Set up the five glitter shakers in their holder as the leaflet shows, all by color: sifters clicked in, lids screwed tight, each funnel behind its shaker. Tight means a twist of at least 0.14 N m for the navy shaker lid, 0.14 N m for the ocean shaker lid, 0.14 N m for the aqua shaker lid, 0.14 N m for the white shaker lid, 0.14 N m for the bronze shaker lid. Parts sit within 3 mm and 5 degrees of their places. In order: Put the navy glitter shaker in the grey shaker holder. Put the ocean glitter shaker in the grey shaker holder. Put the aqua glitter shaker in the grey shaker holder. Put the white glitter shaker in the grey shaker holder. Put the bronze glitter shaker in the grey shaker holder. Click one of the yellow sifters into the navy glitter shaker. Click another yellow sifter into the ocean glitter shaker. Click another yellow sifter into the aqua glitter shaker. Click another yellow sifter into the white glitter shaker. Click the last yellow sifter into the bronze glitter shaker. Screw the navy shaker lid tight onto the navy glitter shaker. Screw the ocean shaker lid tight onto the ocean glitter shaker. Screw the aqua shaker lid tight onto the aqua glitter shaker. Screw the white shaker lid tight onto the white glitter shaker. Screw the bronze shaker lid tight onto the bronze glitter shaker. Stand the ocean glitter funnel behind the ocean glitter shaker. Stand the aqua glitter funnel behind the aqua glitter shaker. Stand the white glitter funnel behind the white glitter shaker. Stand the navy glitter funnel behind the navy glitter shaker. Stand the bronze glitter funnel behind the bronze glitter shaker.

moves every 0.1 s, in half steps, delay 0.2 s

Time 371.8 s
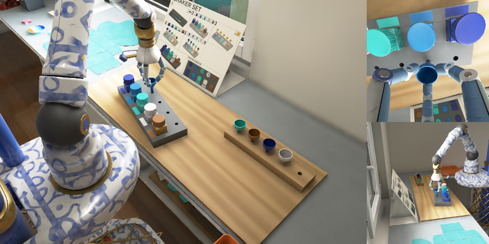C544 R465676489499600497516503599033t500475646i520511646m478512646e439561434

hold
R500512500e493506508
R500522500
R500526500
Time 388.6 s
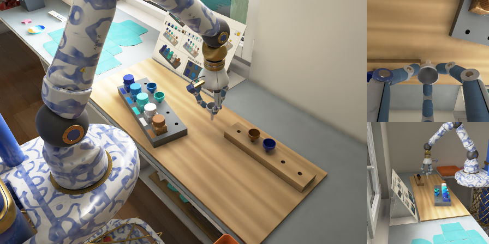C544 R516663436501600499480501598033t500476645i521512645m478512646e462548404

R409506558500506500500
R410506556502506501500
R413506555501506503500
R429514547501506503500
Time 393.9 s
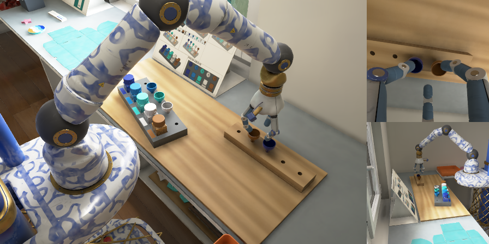C544 R557671414499600500464500593051t500466647i530517647m471517646e489566397

hold
hold
R500498500
R500502500
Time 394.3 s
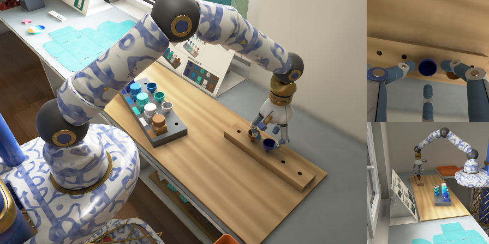C544 R561675411500600500464500593051t500466647i530517647m471517646e493570396

R500512500
R502524501
R502530501
R500530500
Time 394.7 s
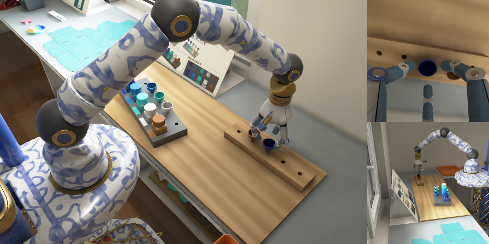C544 R561676411500600500464500593051t500466647i530517647m471517646e494570396

R500516500
R500506500
hold
hold
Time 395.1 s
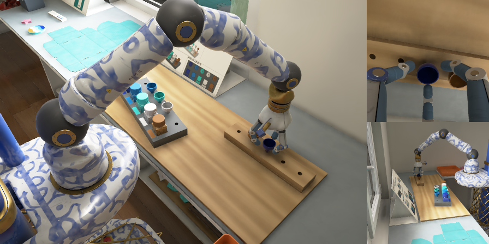C544 R561681411500600500464500593051t500466647i530517647m471517646e496573396

Rt500503500i497499500m502499501
Rt500509500i492496500m506496501
Rt500504500i498499499m502499500
Rt500506498i492495497m508496497
Rt500502500i498499500m503498500
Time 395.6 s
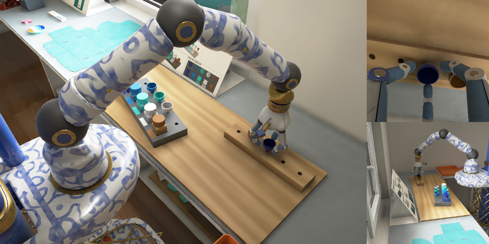C544 R561682411500600500464500593046t500470647i527516647m473516647e496573396

Rt500504500i497498500m503498500
Rt500501500i498499500m502499500
Rt500508497i489494495m511494495
Rt500514493i481489490m519489490
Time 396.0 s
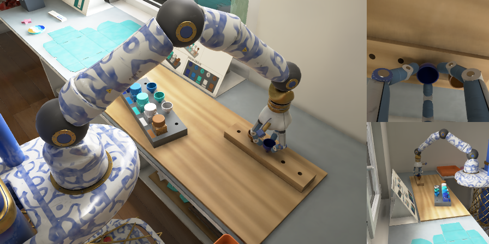C544 R561682411500600500464500593037t500474646i523513646m477513647e496573396

Rt500515493i480489489m520489489
R500494500i481490490
R500474500m519490490
R497450501
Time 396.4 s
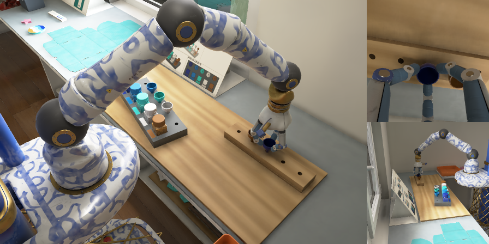C544 R561682411500600500464500593033t500476645i522512645m478512645e496573396

R491426507
R481414516
R460424535499504502500
R440444551499506502500
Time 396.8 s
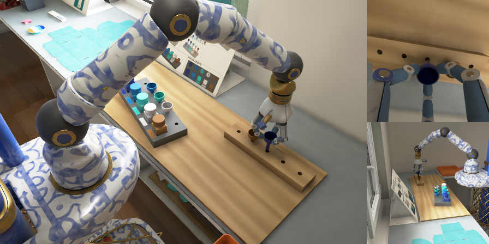C544 R561672412500600500464500593033t500476645i522512645m478512645e492568396

R427470563499506502500
R420490569
R418500570500504500500
R418500570500506500500
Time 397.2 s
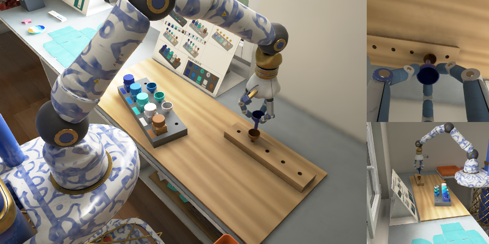C544 R549659422500600500467500594033t500476645i522512645m478512645e481558398

R419500571501506503500
R419502571501506503500
R419502571501506503500e458488530
R418500570499506502500e458490530
